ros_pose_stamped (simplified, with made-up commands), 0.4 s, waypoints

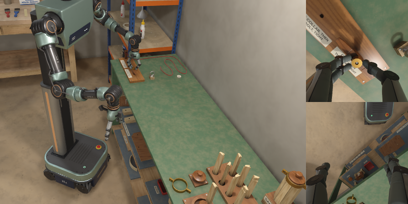R 529 -365 190, 0 0 -100, 0 100 0, 126, tips 0 -75 146, 12 74 147, -12 74 147. L 312 431 72, 0 0 -100, 100 -5 0, 25, tips 0 22 146, 12 -21 146, -12 -20 146. Base. Camera 1008 -1326 1246, -22 75 -62, 93 34 9
right_pose: {position: {x: 0.5292, y: -0.3647, z: 0.1896}, orientation: {x: 0.000, y: -1.000, z: 0.000, w: 0.001}}
right_gripper: {position: 0.1261}
right_thumb: {thumb_x: 0.0000, thumb_y: -0.0749, thumb_z: 0.1456}
right_index: {index_x: 0.0115, index_y: 0.0737, index_z: 0.1467}
right_middle: {middle_x: -0.0115, middle_y: 0.0737, middle_z: 0.1467}
left_pose: {position: {x: 0.3123, y: 0.4308, z: 0.0718}, orientation: {x: 0.723, y: 0.691, z: 0.000, w: 0.002}}
left_gripper: {position: 0.0254}
left_thumb: {thumb_x: 0.0000, thumb_y: 0.0219, thumb_z: 0.1456}
left_index: {index_x: 0.0115, index_y: -0.0213, index_z: 0.1465}
left_middle: {middle_x: -0.0115, middle_y: -0.0201, middle_z: 0.1462}
base: {forward: 0.0000, left: 0.0000, turn_left: 0.000}

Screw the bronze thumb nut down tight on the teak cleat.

right_pose: {position: {x: 0.5292, y: -0.3650, z: 0.1895}, orientation: {x: 0.000, y: -1.000, z: 0.000, w: 0.001}}
right_index: {index_x: 0.0115, index_y: 0.0736, index_z: 0.1468}
right_middle: {middle_x: -0.0115, middle_y: 0.0736, middle_z: 0.1468}
left_pose: {position: {x: 0.3116, y: 0.4328, z: 0.0718}, orientation: {x: 0.477, y: 0.879, z: 0.000, w: 0.001}}
left_gripper: {position: 0.0267}
left_thumb: {thumb_x: 0.0000, thumb_y: 0.0228, thumb_z: 0.1456}
left_index: {index_x: 0.0115, index_y: -0.0220, index_z: 0.1465}
left_middle: {middle_x: -0.0115, middle_y: -0.0207, middle_z: 0.1461}
base: {forward: 0.0001, left: -0.0001, turn_left: 0.000}
